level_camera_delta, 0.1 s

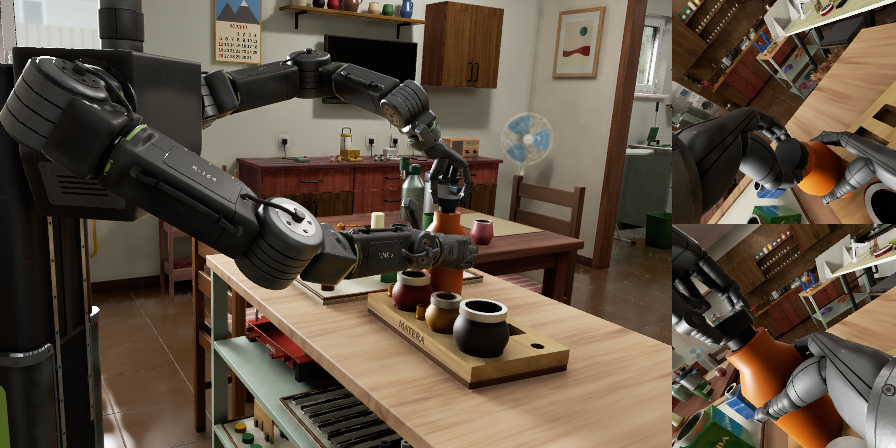R 226 280 1124, 0 26 97, 100 1 -1, 75, tips 15 -4 105, 19 84 106, 5 83 106, -9 83 102, -24 89 85. L 226 188 1128, 1 100 1, -96 1 -26, 38, tips 12 -13 104, 20 -63 105, 6 -63 105, -9 -36 47, -18 -35 43. Base. Camera 426, 1 21 98, 100 -4 0

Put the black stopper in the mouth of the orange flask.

R500506500500500502485t494534500i497480502m499488500r499493501l500499501 L501508501500500500485t502482496i499510498m500508498r500501500l500500500 B500500500
